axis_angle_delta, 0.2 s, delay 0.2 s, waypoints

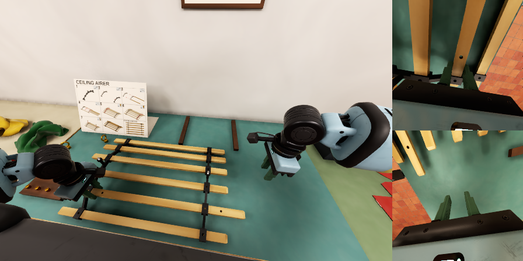R 425 -193 157, 0 1 -100, 100 0 0, 32. L 313 414 50, 0 -2 -100, -100 0 0, 24. Base. Head 8 44. Camera 174 11 561, 71 10 -69, 14 -99 0

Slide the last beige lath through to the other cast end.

right position: 0.0 0.0 0.1; rotation: 0.17 -0.34 0.93 0.4
left position: 0.1 -0.8 0.0; rotation: 0.88 0.02 0.47 0.4; gripper: 3.3
base: 0.1 0.0 0.0
head: 0.2 -0.1
